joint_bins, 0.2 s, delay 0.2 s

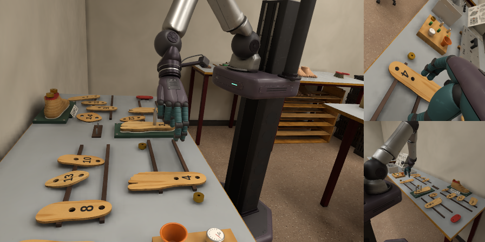R joints 0 47 30 97 25 22 -80, 504 288 120, -1 0 -100, 25 97 0, 72, tips 15 4 124, 24 90 125, 7 90 125, -10 40 66, -21 39 59. Torso joints 697. Base. Camera 798 830 378, -46 -81 -35, -88 46 10

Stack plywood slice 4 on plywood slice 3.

122 139 127 119 126 124 129 190 128 128 128 128 128 128 128 128 128 128 128 128 128 128 128 128 128 128 128
